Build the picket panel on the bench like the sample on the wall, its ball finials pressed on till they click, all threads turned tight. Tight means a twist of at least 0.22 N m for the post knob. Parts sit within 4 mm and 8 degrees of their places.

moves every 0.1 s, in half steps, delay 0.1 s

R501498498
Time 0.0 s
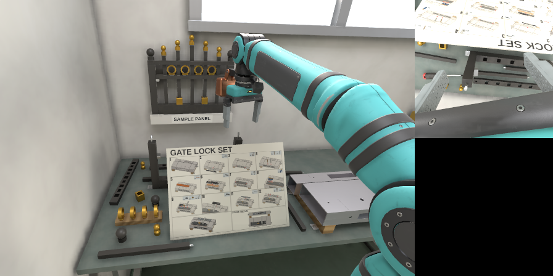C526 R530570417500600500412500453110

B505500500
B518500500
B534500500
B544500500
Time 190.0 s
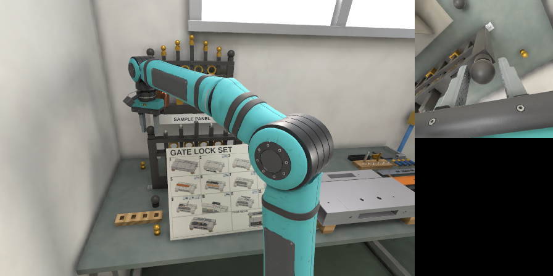C526 R447589436500600500402500517043

R503498499500356500500
R503498499500356500500
R503496499499356502500
R503496499499356502500
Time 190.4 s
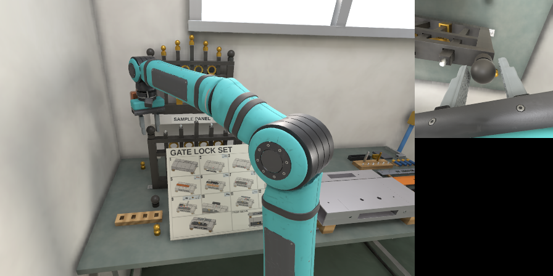C526 R447589436500600500420500441043

R503496499499356502500
R503498499500356500500
R501498498500356500500
R501498498500356500500
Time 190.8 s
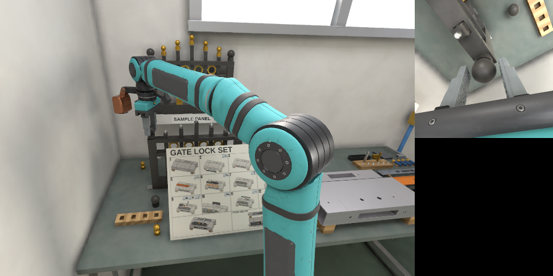C526 R447589436500600500488500401043

R501498498500356500500
R503498499500356500500
R503498499500356500500
R503498499500356500500
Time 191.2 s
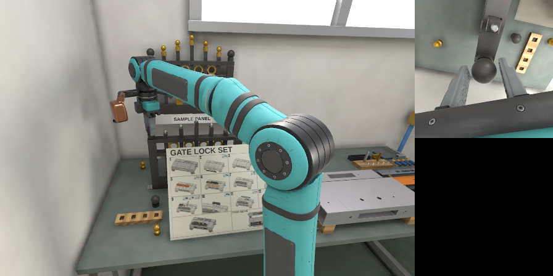C526 R447589436500600500563500423043

R503498499498356499500
R503496499498356499500
R501496498500356500500
R501498498500396500460
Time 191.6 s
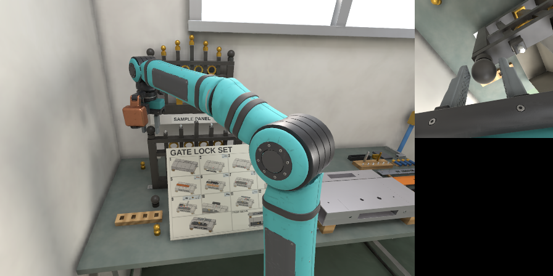C526 R447589436500600500600500493043

R501498498500480500460
R501498498500564500490
R501498498500620500490
R501498498500640500490
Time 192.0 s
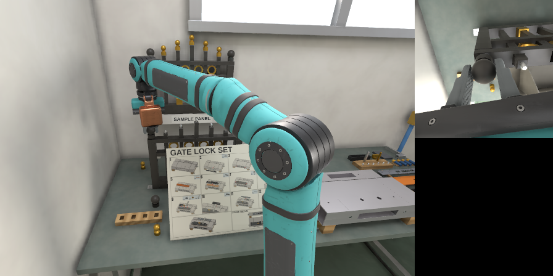C526 R447589436500600500597500522032

R501498498500646500500
R501498498500644500500
R501498498500644500500
R501498498500644500500
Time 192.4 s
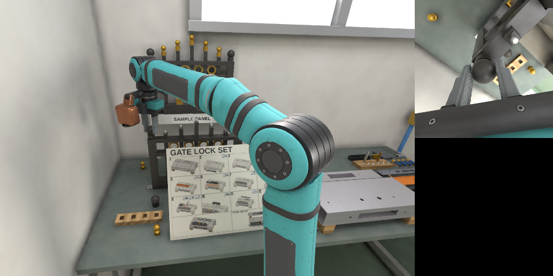C526 R447589436500600500584500446032

R501498498500644500500
R501498498500646500500
R501498498500646500500
R501498498500646500500
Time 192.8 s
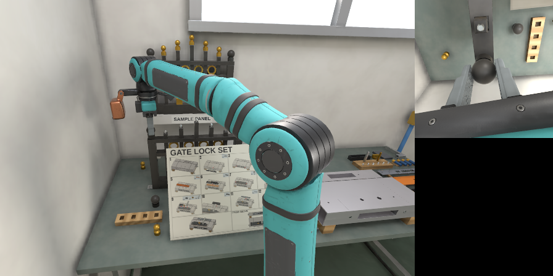C526 R447589436500600500519500402032

R501498498500644500500
R501498498500644500500
R501498498500644500500
R501498498500644500500
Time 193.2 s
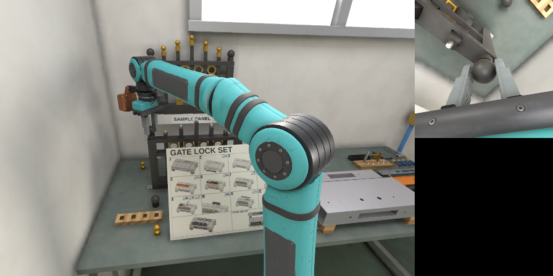C526 R447589436500600500442500419032

R501498498500644500500
R501498498500644500500
R501498498500644500500
R501498498500644500500
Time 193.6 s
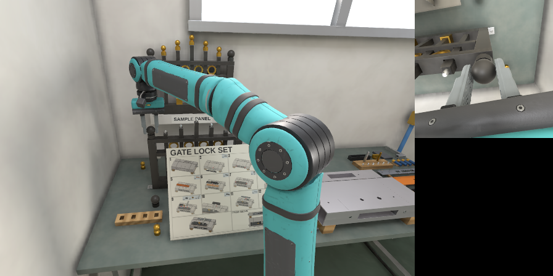C526 R447589436500600500401500486032

R501498498500644500500
R501498498500644500500
R501498498500644500500
R501498498500644500500
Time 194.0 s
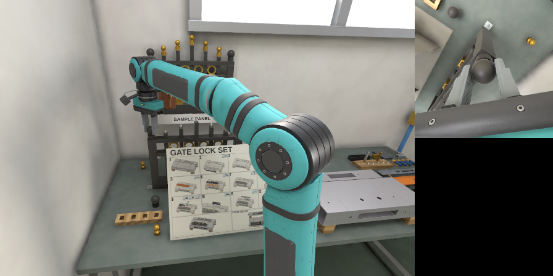C526 R447589436500600500422500562032

R501498498500644500500
R501498498500644500500
R501498498500644500500
R501498498500642500500
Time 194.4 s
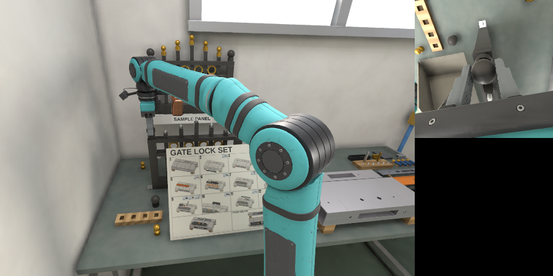C526 R447589436500600500491500600032

R501498498500608500500
R501498498500564500500
R501498498500526500500
hold
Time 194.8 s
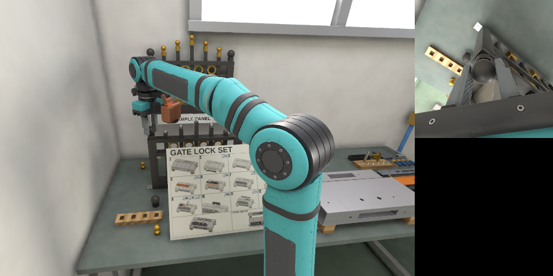C526 R447589436500600500553500585032

hold
hold
R501498498500454500510
R501498498500410500500
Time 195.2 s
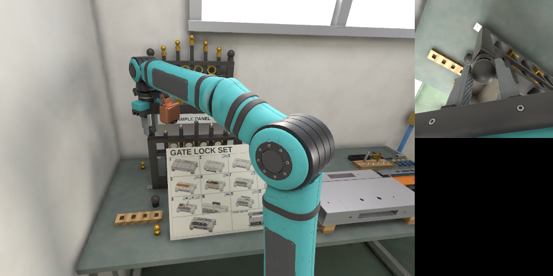C526 R447589436500600500557500582032

R501498498500372500500
R503498499500360500500
R503496499500356500500
R503496499500356500500
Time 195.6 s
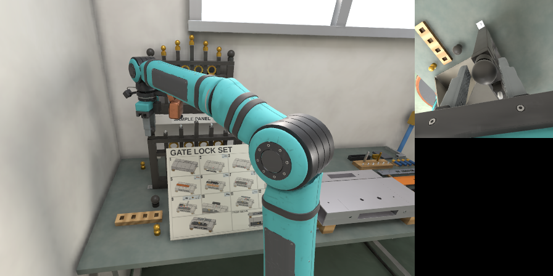C526 R447589436500600500503500600042

R503496499500356500500
R504498497500356500500
R504498497502356501500
R502498496502354501500
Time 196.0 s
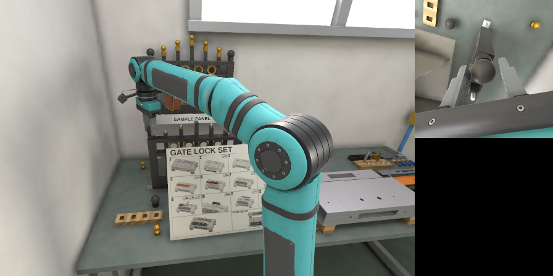C526 R447589436500600500429500571042

R501498498499356502500
R501498498500356500500
R502498501500356500500
R503496499500356500500
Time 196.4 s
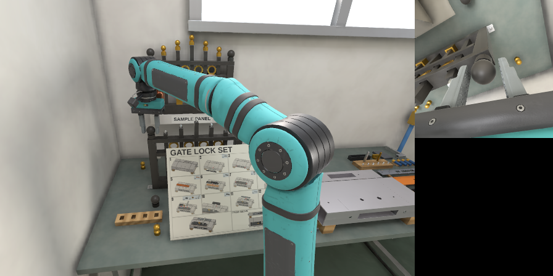C526 R447589436500600500400500497042

R503496499499356502500
R503498499499356502500
R503498499499356502500
R503498499500356500500
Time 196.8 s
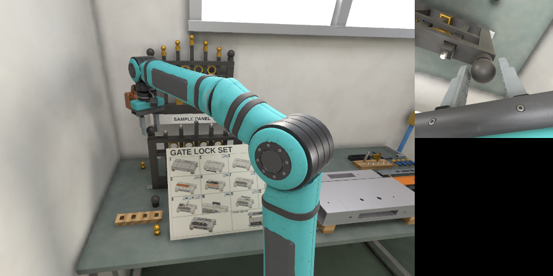C526 R447589436500600500433500426042

R503496499500356500500
R503498499500356500500
R503498499500356500500
R503498499500356500500
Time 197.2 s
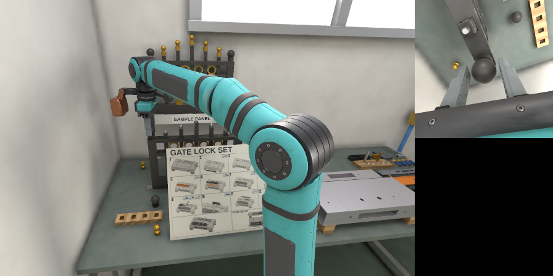C526 R447589436500600500508500400042

R501498498500356500500
R501498498498356499500
R501498498498356499500
R503496499498356499500
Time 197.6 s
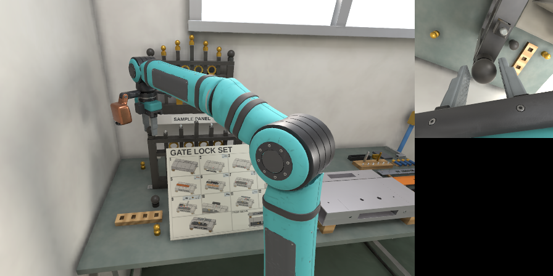C526 R447589436500600501578500437042

R503496499500356500500
R503496499500356500500
R501498498500396500460
R501498498500480500460
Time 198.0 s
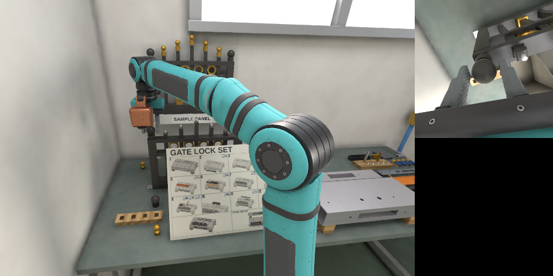C526 R447589436500600500599500513042

R501498498500564500460
R501498498500620500500
R501498498500640500500
R501498498500644500500
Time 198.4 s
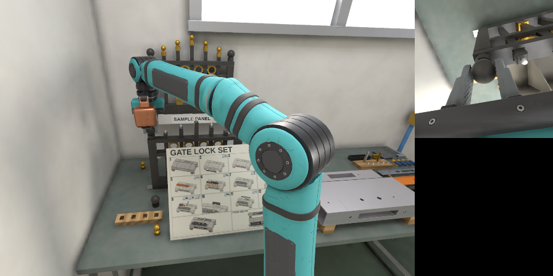C526 R447589436500600500600500504032

R501498498500644500500
R501498498500644500500
R501498498500644500500
R501498498500644500500
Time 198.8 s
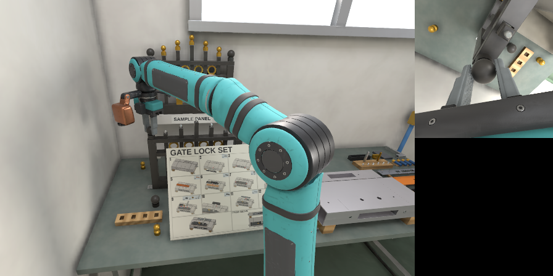C526 R447589436500600500572500430032

R501498498500644500500
R501498498500644500500
R501498498500644500500
R501498498502644501500
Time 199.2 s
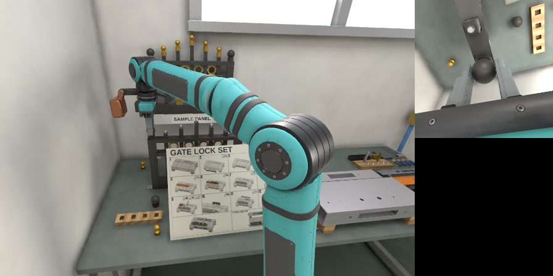C526 R447589436500600500499500400032

R501498498502646501500
R501498498502646501500
R501498498502644501500
R501498498500644500500
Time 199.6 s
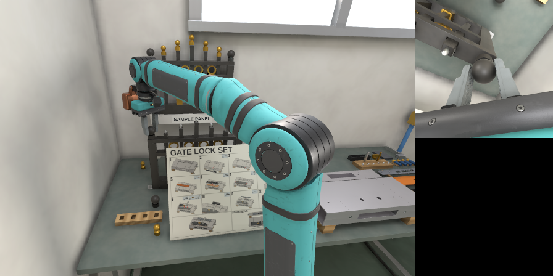C526 R447589436500600500427500432032

R501498498500644500500
R501498498500644500500
R501498498500644500500
R501498498500644500500
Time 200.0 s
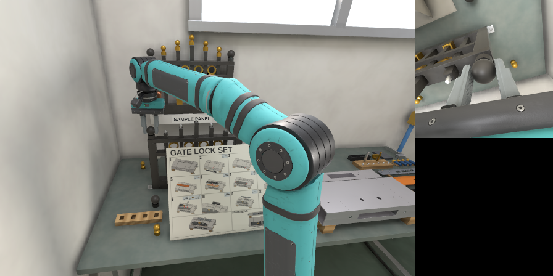C526 R447589436500600500400500506032

R501498498500644500500
R501498498500644500500
R501498498500644500500
R501498498500644500500
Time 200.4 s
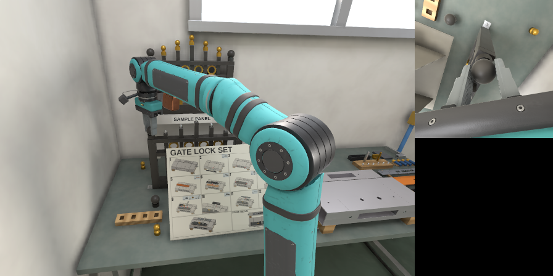C526 R447589436499600500436499577032

R501498498500644500500
R501498498500644500500
R501498498500642500500
R501498498500608500500
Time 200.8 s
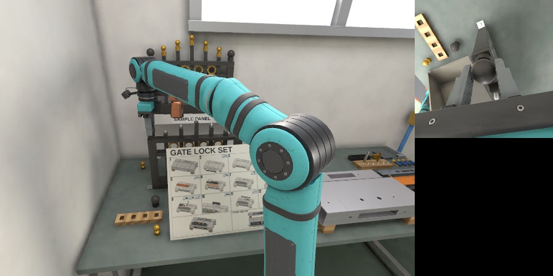C526 R447589436500600501511499599032

R501498498500564500500
hold
hold
hold
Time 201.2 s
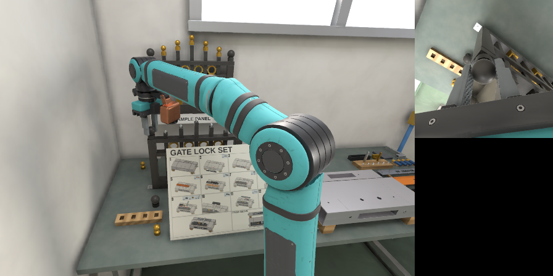C526 R447589436500600501555500583032

hold
R501498498500454500510
R501498498500408500500
R501498498500370500500
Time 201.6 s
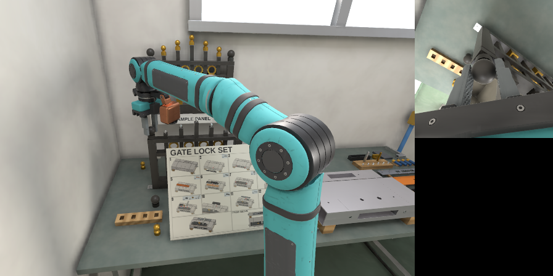C526 R447589436500600501553500585032

R503498499500358500500
R503498499500354500500
R503498499500354500500
R503496499500354500500
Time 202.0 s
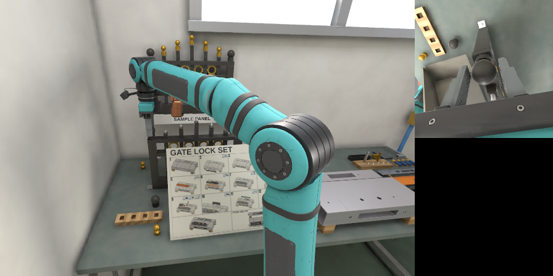C526 R447589436500600500481500598042

R503496499500354500500
R503496499500354500500
R501498498500354500500
R502498496500354500500
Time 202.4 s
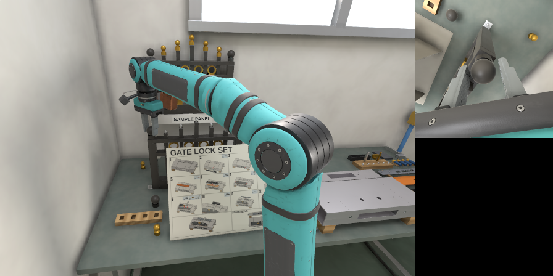C526 R447589436500600500415500553042

R502498496499354502500
R504496497499354502500
R503496499499354502500
R503498499501354503500
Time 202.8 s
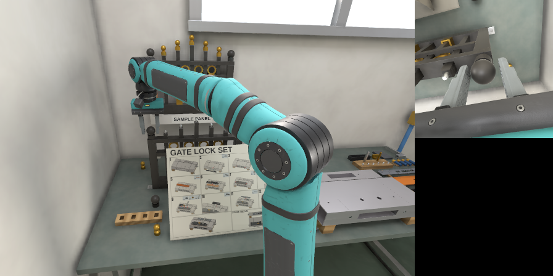C526 R447589436500600500404500474042

R503498499499354502500
R503498499500354500500
R503498499500354500500
R501498498500354500500
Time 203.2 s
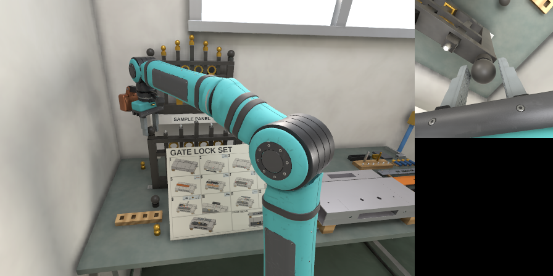C526 R447589436500600500454500411042

R503498499499354502500
R503496499499354502500
R503498499500354500500
R503498499500364500460
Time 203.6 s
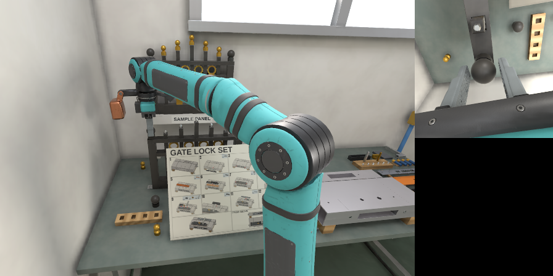C526 R447589436500600500533500406042

R501498498500434500460
R501498498500520500466
R501498498500594500500
R501498498500628500500
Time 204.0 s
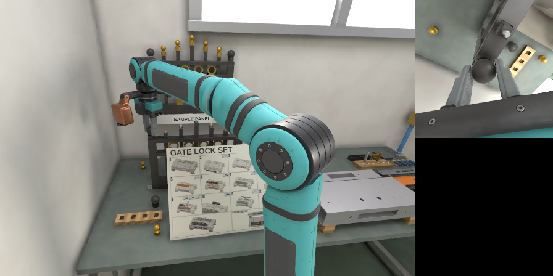C526 R447589436500600500573500432033

R501498498500638500500
R503498499500638500500
R503498499500638500500
R501498498500640500500
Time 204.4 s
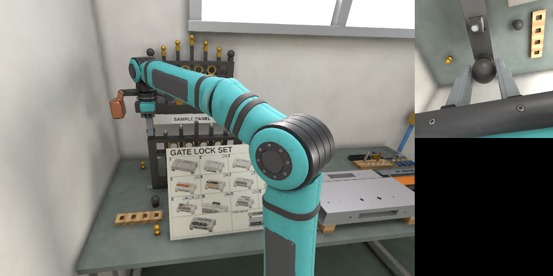C526 R447589436500600500509500400033

R501498498500640500500
R501498498500640500500
R501498498500638500500
R501498498500638500500
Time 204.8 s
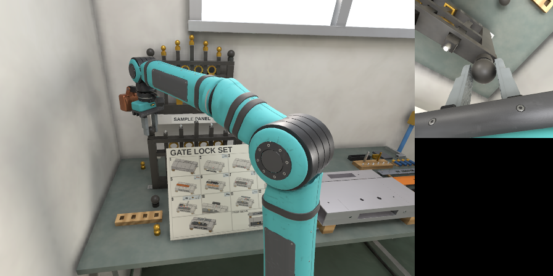C526 R447589436500600500436500423033

R501498498502640501500
R501498498502640501500
R501498498502640501500
R501498498500636500500
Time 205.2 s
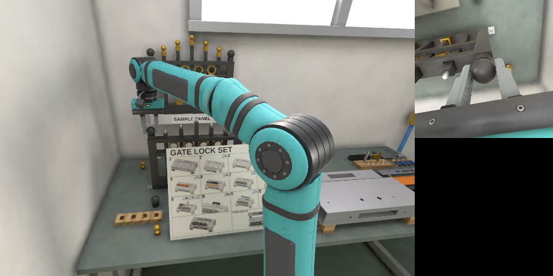C526 R447590436500600500400500491033

R501498498500622500500
R501498498500604500500
R501498498500588500500
R501498498500580500500
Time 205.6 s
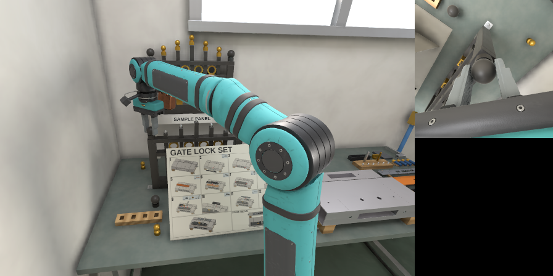C526 R447590436500600500418500558033

R501498498500578500500
R501498498500578500500
R501498498500580500500
R503498499500582500500
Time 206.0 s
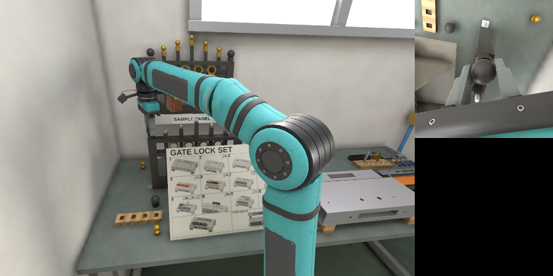C526 R447590436500600500451500587033

R503496499500580500500
R503496499500578500500
R503496499500556500500
R503496499500534500500
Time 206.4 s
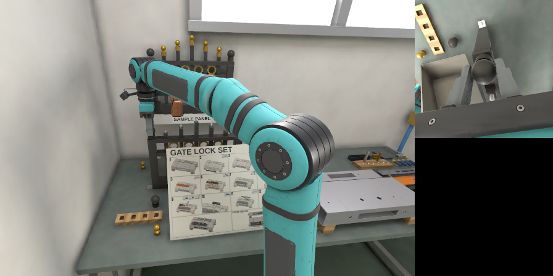C526 R447590436500600500493500600033

hold
hold
hold
hold
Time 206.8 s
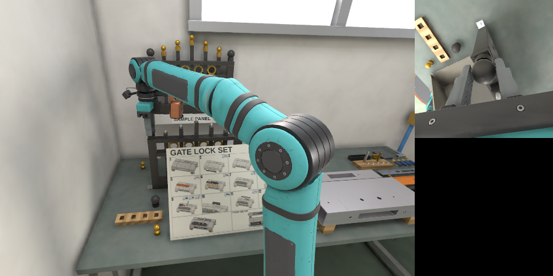C526 R447590436500600500507500600033

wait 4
R503496499500502500510
hold
hold
hold
R501484498
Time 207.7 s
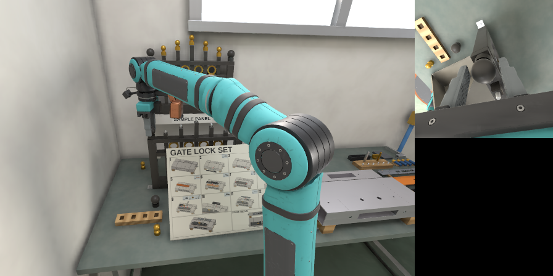C526 R447589436500600500508500600043

R501456498
R503420490504504502500
R508388475510516507500
R513368453519528512500
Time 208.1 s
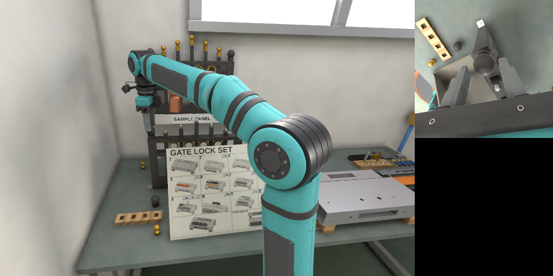C526 R447582435500600501509499600043

R519364431526540515500
R519382420531542514503
R518414417532534507500
R511464425530520495500
